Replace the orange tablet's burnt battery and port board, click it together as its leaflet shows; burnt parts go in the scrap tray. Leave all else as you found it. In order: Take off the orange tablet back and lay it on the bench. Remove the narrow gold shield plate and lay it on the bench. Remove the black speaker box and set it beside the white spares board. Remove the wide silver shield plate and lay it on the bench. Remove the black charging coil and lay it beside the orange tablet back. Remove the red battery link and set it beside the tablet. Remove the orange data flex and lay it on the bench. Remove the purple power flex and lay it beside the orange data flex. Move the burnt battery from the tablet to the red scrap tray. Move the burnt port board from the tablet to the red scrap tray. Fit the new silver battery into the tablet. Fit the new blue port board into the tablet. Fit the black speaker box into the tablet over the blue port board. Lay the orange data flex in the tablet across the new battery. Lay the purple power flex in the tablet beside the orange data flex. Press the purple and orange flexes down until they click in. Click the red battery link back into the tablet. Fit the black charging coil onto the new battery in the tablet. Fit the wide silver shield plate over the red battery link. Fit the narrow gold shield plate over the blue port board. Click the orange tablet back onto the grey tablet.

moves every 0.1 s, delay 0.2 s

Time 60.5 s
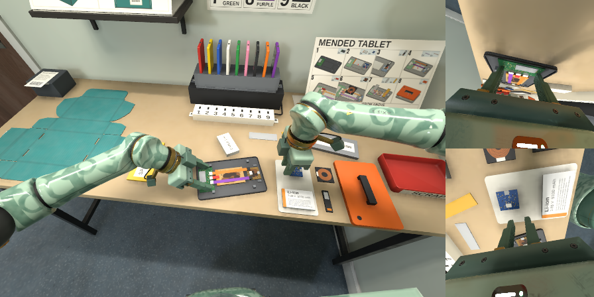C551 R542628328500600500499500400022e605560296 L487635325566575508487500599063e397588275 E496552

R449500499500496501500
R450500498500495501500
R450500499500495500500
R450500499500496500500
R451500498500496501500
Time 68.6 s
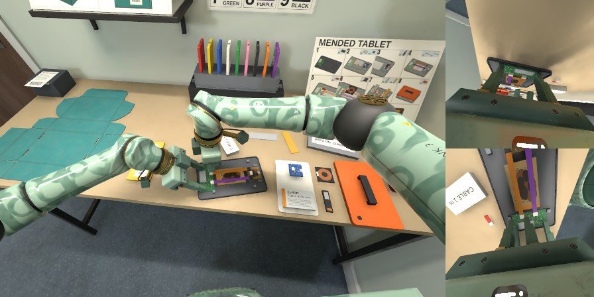C551 R492631330500600500514500401019e559565310 L484635324566575509486500599063e394588273 E496552

hold
hold
hold
R500506501
R500512501
R500513501
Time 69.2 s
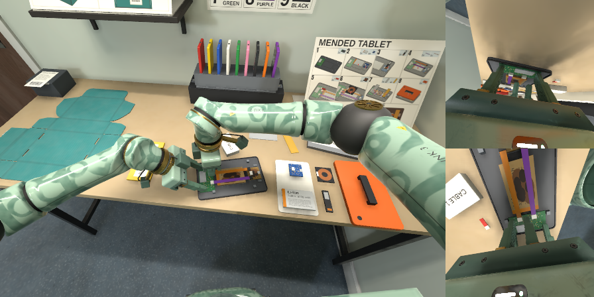C551 R492633330500600500514500401019e559566310 L483635324565575509486500599063e394588273 E496552

R500509501
R500505501
hold
hold
R500500500501501500481
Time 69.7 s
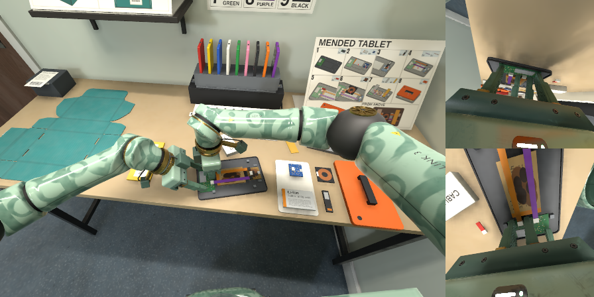C551 R492637330500600500514500401019e558568309 L483635324565575509486500599063e394588273 E496552

hold
R500500501500500500500
hold
hold
hold
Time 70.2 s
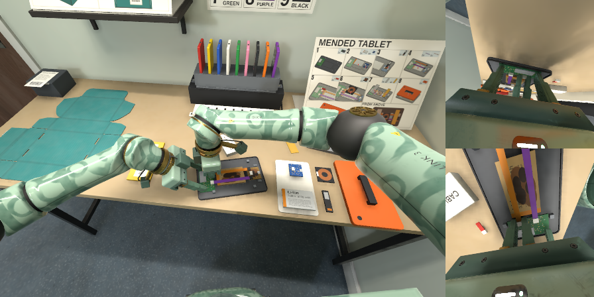C551 R492637330500600500513500401010e559568309 L483635324565575509486500599063e394588273 E496552

R500499501
R500497501
R500495501
R500494501
R500493501
R500492500
R500491500
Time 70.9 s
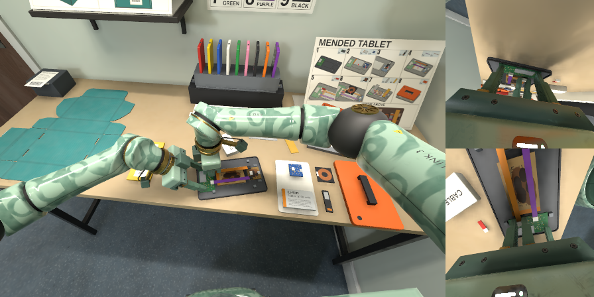C551 R492635330500600501513501401010e559567309 L484635324565575509486500599063e394588273 E496552

R500490501
hold
R500498501
hold
hold
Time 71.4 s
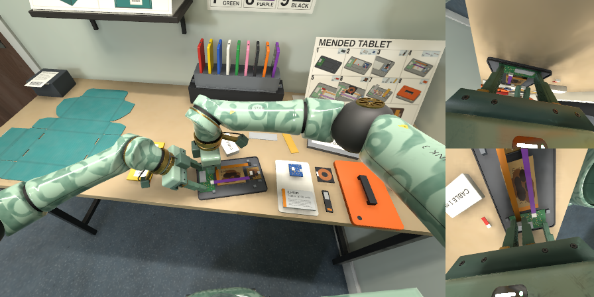C551 R492631330500600500513500401010e559565310 L484635324565575509486500599063e394588273 E496552

R507495506500501500500
R515490514500503500500
R527492524499507500500
R536497532499509500500
R541500536500509500500
R542502537500510499500
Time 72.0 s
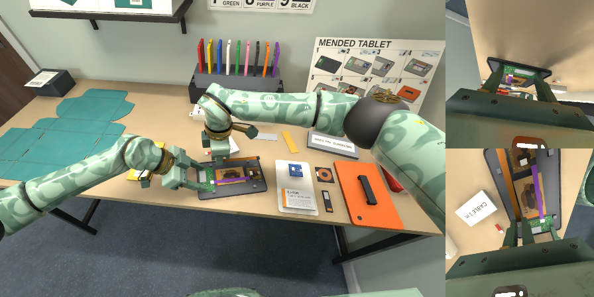C551 R500628337500600500506500400010e564562310 L484635324566575509486500599063e394588273 E496552

R541505536500510499500
R537510533501510500500
R525519522501506500500
R512526511
R503523504
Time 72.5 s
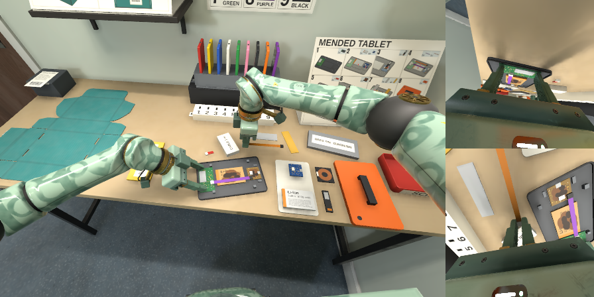C551 R522632356499600500488500401010e574563309 L483635324565575509486500599063e394588272 E496552

R500514501
R500507500
hold
hold
hold
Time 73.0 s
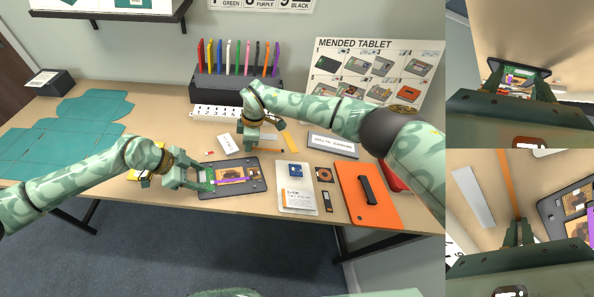C551 R523639357500600501488501401010e573567308 L483635324565575509486500599063e394588273 E496552

hold
R500502501
R500503501
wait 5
R500502501
R500500501
hold
R500500500500500500510
R500500500500500500509
hold
hold
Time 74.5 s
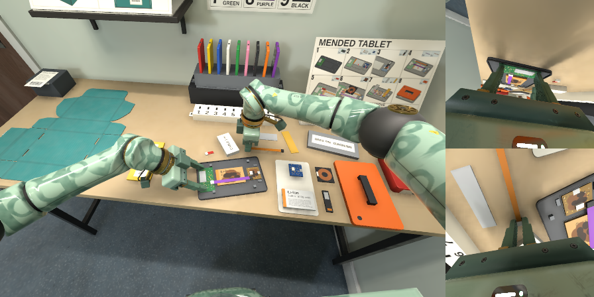C551 R523639357500600501488501401019e573567308 L484635324565575509486500599063e394588273 E496552

R500498501
R499488500
R497478497
R487476486499497500500
R476480473499494500500
R469489464500492500500
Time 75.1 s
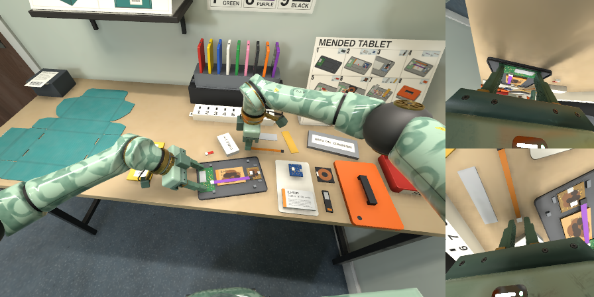C551 R522632356500600501489501401019e574563309 L483635324565575509486500599063e394588273 E496552

R466496461500492500500
R464500460499492500500
R464501460499491500500
R466501460499491500500
R469503463499492500500
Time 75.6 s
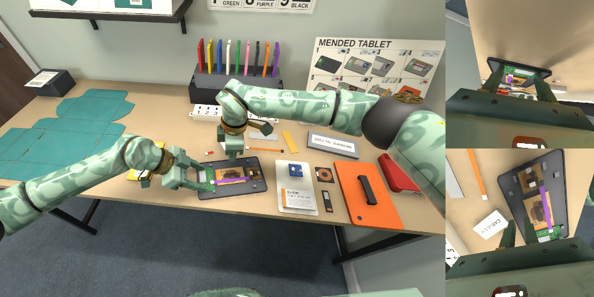C551 R506628338500600501502501400019e571562310 L484635324566575509486500599063e394588273 E496552

R479509476500495500500
R490514490
R497511498
R500504500
hold
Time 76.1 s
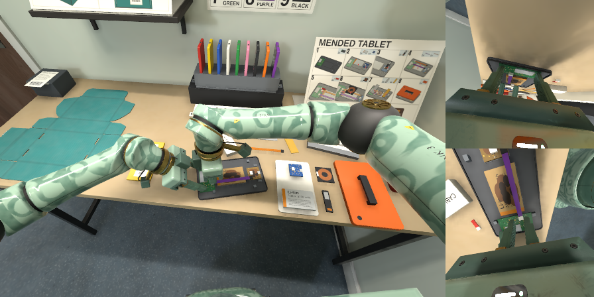C551 R493631323500600501513501401019e562566310 L484635324566575509486500599063e394588273 E496552

hold
hold
R500507501
R500512500499499500500
R500512500
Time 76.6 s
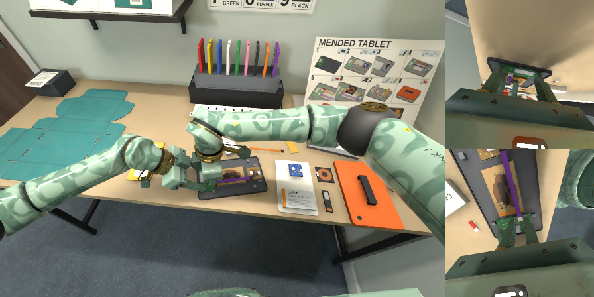C551 R493633322500600501513501401019e562567309 L484635324566575509486500599063e394588273 E496552

R500509500
R500506500
hold
R500500501
R500500501500500501481
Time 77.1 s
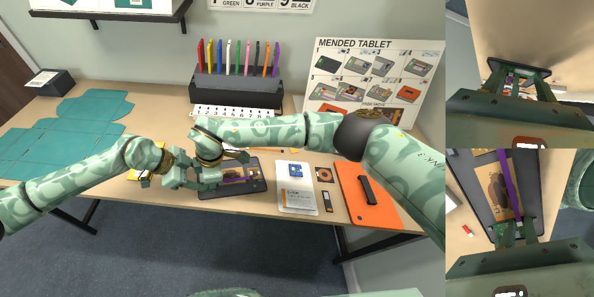C551 R493637322500600500514500401019e561569309 L484635324566575509486500599063e394588273 E496552

hold
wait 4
R500499501
R500497501
R500495501
R500494500
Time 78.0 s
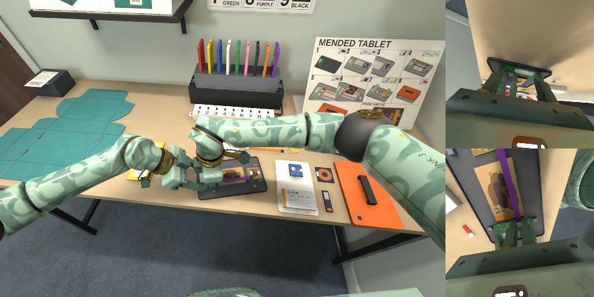C551 R493637322499600500514500401010e562569308 L484635324566575509486500599063e394588273 E496552

R500493500
R500492501
R501491501
R501490501
R500494501
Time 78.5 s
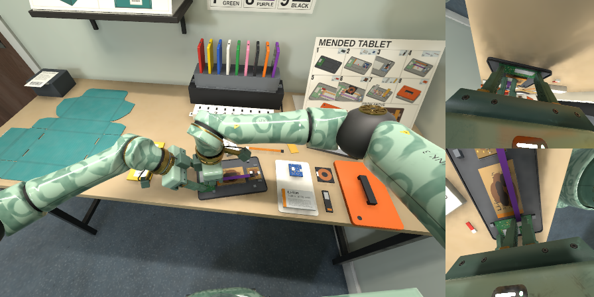C551 R493633322499600500514500401010e563567309 L484635324566575509486500599063e394588273 E496552

hold
hold
hold
R505495508500502500500
R510490518500503500500
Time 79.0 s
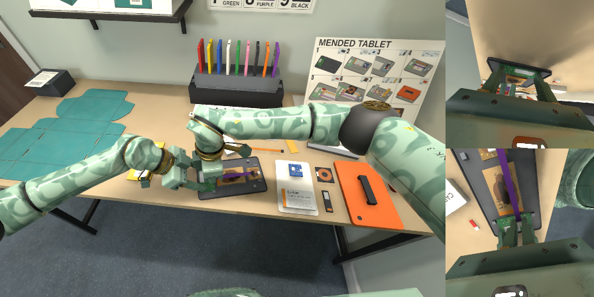C551 R493631322499600500514500401010e563566310 L484635324566575509486500599063e394588273 E496552

R518492531499505500500
R524498541499507499500
R527501547500508499500 L500506500500500501500
R527501548501507500500 L501499500500500500500
R527500547501507500500 L502491500
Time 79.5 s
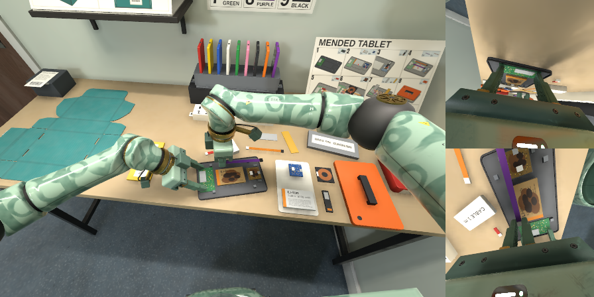C551 R501628337500600499505499400010e566563310 L483635324566575509486500599063e394588273 E496552

R527500546501508500500 L504484500500500500492
R527504544501508500500 L513489501501501501500
R524511540501507500500 L522499502501501502500
R516520526501505499500 L517509502500501502500
R507526512501502499500 L506514501
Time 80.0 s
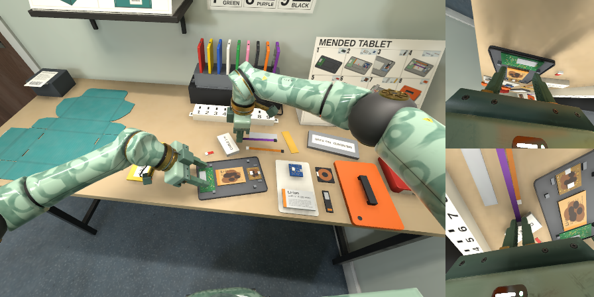C551 R517630363499600499490499401010e564562310 L489632324565576509486500599055e397587275 E496552

R501521503 L500513499
R499514500 L500509498
R500507500 L500509499
L500511499
L500512499
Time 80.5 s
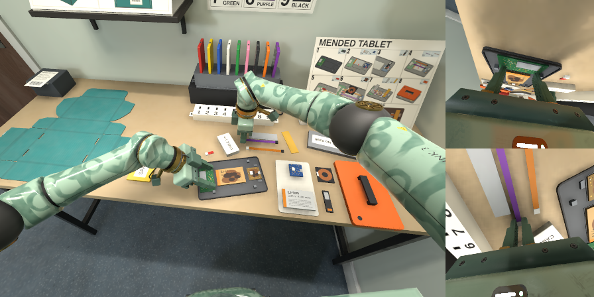C551 R519639367500600500488500401010e559566310 L490636325565575509487500599055e399589276 E496552

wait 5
R500501500
hold
R500501500499500500510
R500501500500500500509
R499501500500500500500
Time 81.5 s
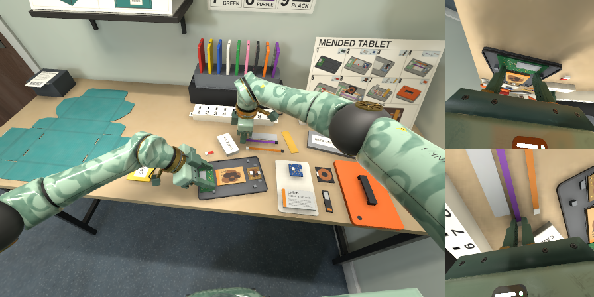C551 R519639367500600500488500401010e559566310 L491635325566575508487500599055e399589276 E496552

hold
R500499500
R500490500
R499480498500499500540
R495475486500497500540
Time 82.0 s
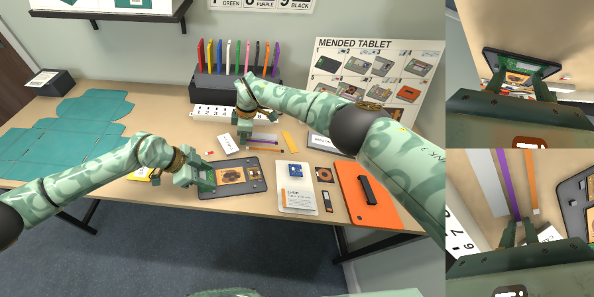C551 R519638366500600500488500401019e560565310 L491635325566575508487500599055e399589276 E496552

R491477473500495500540
R489487462500492500500
R486496456499491500500
R485500453499491500500
R485501453499491500500
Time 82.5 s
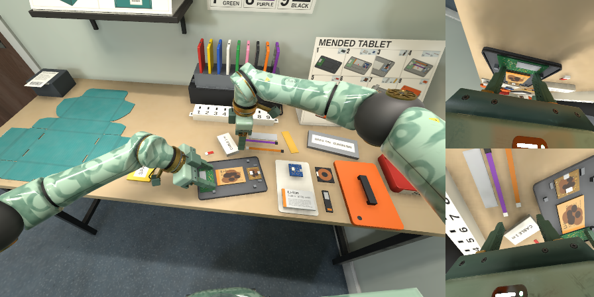C551 R515628353500600501497501400068e572561310 L490635325566575508487500599055e399589276 E496552

R486502455499491500500
R486504459499492500500
R491509473499495500500
R496514488
R499511497
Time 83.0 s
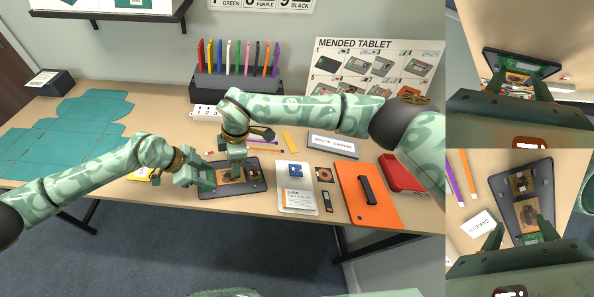C551 R507629330500600501513501401068e574563309 L491635325566575508487500599055e399589276 E496552

hold
hold
hold
hold
R500506501
R500512501499499500500
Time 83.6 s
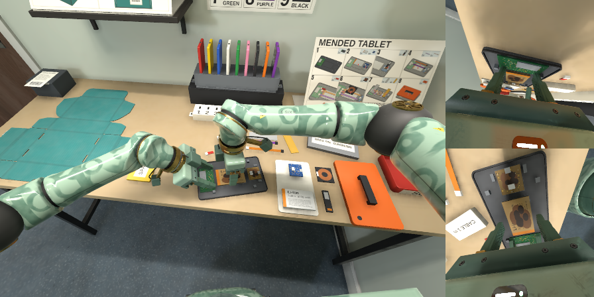C551 R507632328500600500513500401068e574565308 L491635325566575508487500599055e399589276 E496552

R500513500
R500509501
R500505501
hold
hold
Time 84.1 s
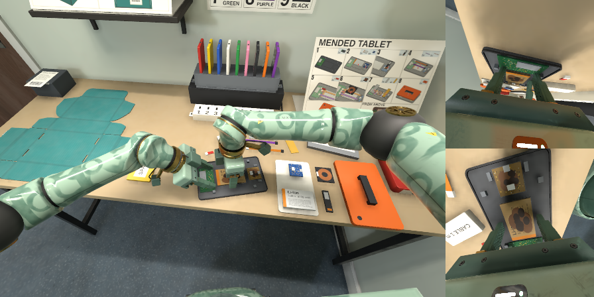C551 R507637328500600499514499401068e573568308 L491635325566575508487500599055e399589276 E496552

R500500501500500500460
R500500501500500500460
R500500501500500500460
R500500501500500500490
R500500501500500500490
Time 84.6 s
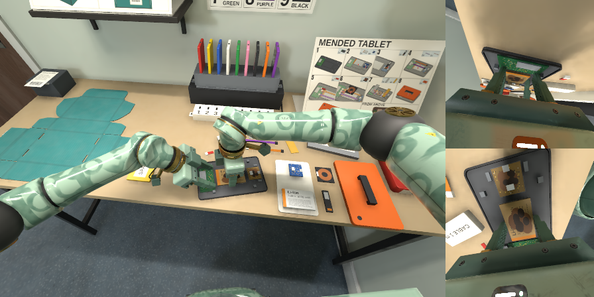C551 R507637328500600499514499401055e573568308 L491635325566575509487500599055e399589276 E496552

R500500501500500500490
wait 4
R500499501
R500497501
R500495501
R500494501
R500493501
R500491500
R500490500
R500490501
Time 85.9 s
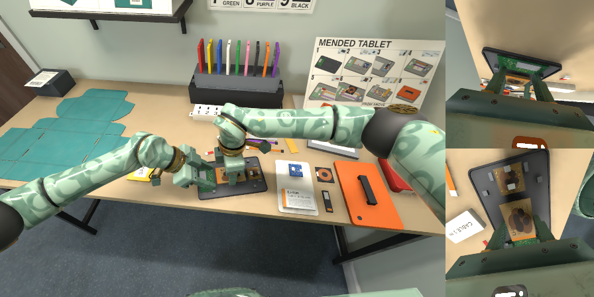C551 R506635328500600499514499401055e573566308 L491635325566575509487500599055e399589276 E496552

R500493501
hold
hold
hold
R507494501500501500500
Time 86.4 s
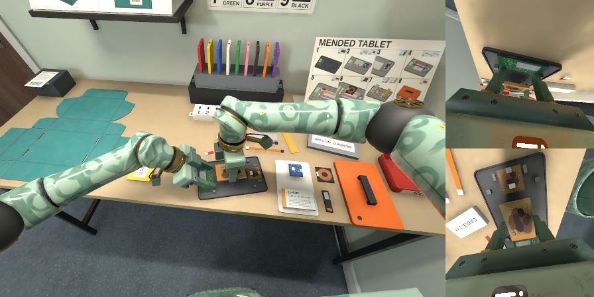C551 R506631328500600499514499401055e574564309 L491635325566575509487500599055e399589276 E496552

R517487501
R533490501499502500500
R545496501499503500500 L500511499
R552499502500503500500 L500505499500500501500
R553500502500503500500 L501498500500500500500
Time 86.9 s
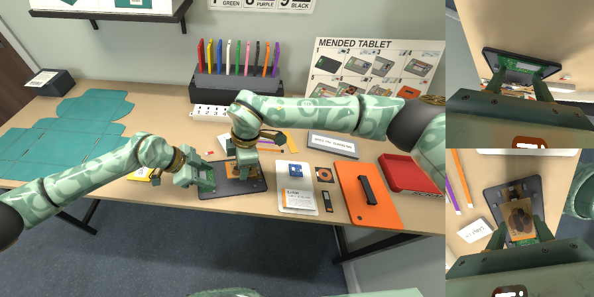C551 R517627328500600499512499401055e581561308 L491635325566575509487500599055e399589276 E496552

R553500501499503500500 L502489500
R553499500500503499500 L507481501501500500484
R553499499500503499500 L522485502
R554500499500503500500 L537494504500500501500e527499520
R554500500500503500500 L543502505500500502500e534501520
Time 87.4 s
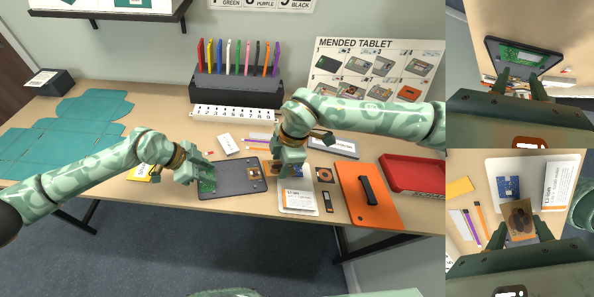C551 R545626328500600499506500400055e605559296 L493630325566575509487500599039e399588276 E496552

R553500501500503499500 L539506504500500502500
R552499500500503499500 L524512502
R552499499500503500500 L508517500
R553499500500503500500 L500515499
R553499501500503499500 L499511499
